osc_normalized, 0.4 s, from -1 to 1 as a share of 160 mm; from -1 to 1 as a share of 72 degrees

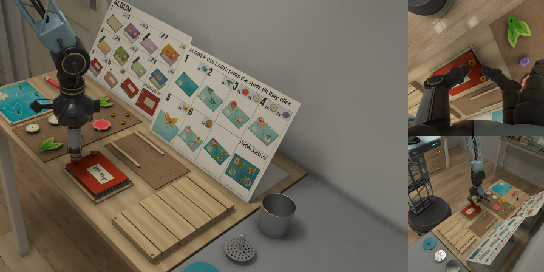R 707 49 892, 0 2 -100, 67 74 1, 25, tips 0 -26 176, 30 123 158, 0 23 178, -30 125 157. Base. Camera 110 -757 1666, 67 45 -59, 61 -79 10

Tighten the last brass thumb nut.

[-0.062, 0.006, 0.004, 0.004, -0.006, 0.660, 0.67, 0.000, 0.000, 0.000, 0.000, 0.000, 0.000, 0.000, 0.000, 0.000, 0.000, 0.000, 0.000, 0.000, 0.000, 0.000]
